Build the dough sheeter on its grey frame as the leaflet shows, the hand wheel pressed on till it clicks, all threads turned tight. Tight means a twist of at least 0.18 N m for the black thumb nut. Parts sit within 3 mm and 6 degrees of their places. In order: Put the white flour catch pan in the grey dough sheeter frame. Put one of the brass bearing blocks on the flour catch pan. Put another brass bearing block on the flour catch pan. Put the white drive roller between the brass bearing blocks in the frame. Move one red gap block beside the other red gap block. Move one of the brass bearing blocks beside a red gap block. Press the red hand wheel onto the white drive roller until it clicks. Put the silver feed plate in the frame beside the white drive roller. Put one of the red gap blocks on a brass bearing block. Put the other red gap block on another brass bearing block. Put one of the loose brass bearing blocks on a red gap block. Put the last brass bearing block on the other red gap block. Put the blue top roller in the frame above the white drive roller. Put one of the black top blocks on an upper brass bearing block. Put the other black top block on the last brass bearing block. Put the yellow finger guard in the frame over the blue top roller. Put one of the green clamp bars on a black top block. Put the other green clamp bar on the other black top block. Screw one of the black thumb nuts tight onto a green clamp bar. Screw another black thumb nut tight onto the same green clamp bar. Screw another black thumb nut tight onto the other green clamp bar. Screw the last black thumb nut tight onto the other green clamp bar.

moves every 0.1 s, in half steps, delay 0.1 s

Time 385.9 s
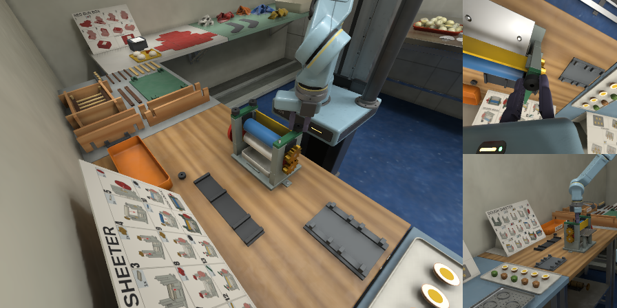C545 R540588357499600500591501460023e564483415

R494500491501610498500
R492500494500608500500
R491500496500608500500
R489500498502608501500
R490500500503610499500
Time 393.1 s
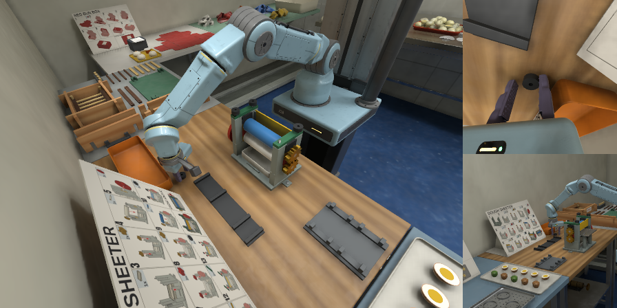C545 R447633356500600500463500407036e508538390

R500500500
hold
hold
R500496500
R504476501500498500500
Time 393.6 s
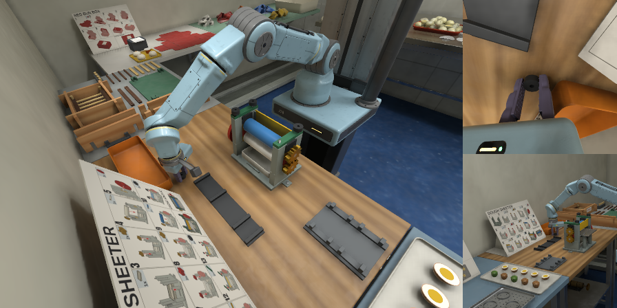C545 R447634356500600500463500407024e508538390

R510454500500492500500
R526442498500468500500
R538442497501442498500
R543450498501428498500
R538462497500426500500
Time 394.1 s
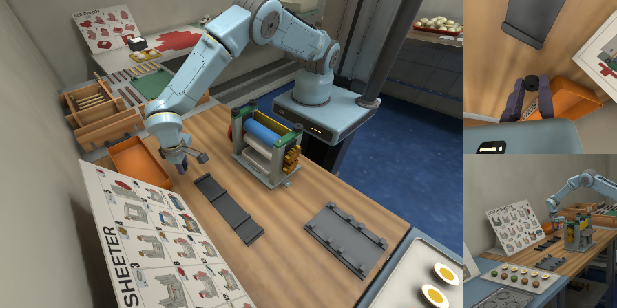C545 R453622356500600500487500401024e512527393

R537468496500424500500
R538468497501424498500
R539468496499422497500
R539468496498424499500
R538472497500426500500
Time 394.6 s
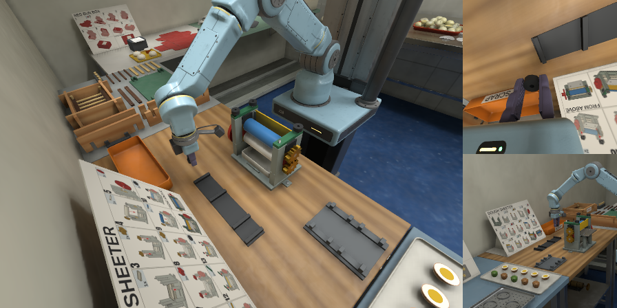C545 R463612355500600500556500417024e516516399

R541472497500424500500
R539472496500424500500
R539472496500424500500
R541472497501422498500
R540472498499424497500
